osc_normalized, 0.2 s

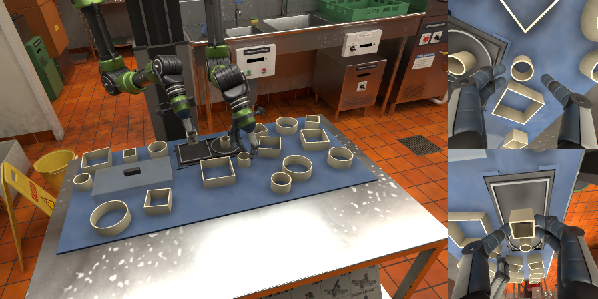R 441 45 93, 0 18 -98, -100 -1 0, 32, tips 0 -26 145, 12 24 147, -12 23 147. L 555 201 71, 0 0 -100, 94 35 0, 57, tips 0 38 145, 12 -36 147, -12 -36 147. Base. Camera 1277 -9 626, -79 16 -59, 24 97 -6

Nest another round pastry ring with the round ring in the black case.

[-0.001, 0.004, -0.101, 0.000, 0.000, 0.000, 0.73, 0.000, 0.000, 0.000, 0.000, 0.000, 0.000, 0.000, 0.000, 0.000, -0.011, -0.001, -0.080, -0.001, 0.002, -0.014, 0.24, 0.000, -0.029, 0.000, 0.000, 0.033, 0.000, 0.000, 0.033, 0.000, 0.000, 0.000, 0.000]
